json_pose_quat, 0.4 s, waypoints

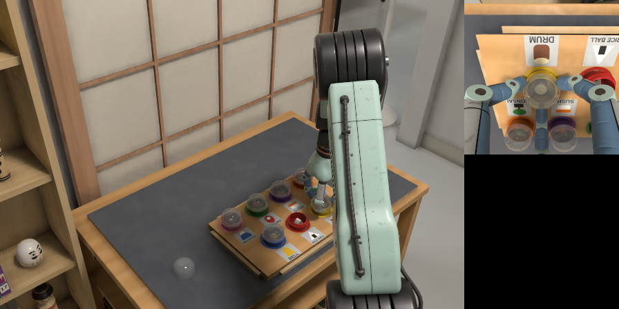R -382 -364 59, -1 0 -100, 87 -50 0, 47, tips 0 -31 147, 27 15 146, -27 15 146. Base. Camera 386 196 861, -52 -62 -58, -76 64 0
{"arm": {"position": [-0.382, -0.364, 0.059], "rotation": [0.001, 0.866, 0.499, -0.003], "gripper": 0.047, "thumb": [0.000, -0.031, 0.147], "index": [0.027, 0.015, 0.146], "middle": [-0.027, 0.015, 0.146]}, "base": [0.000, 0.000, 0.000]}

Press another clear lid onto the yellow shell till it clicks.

{"arm": {"position": [-0.382, -0.365, 0.056], "gripper": 0.050, "thumb": [0.000, -0.034, 0.146], "index": [0.030, 0.016, 0.146], "middle": [-0.029, 0.017, 0.146]}}
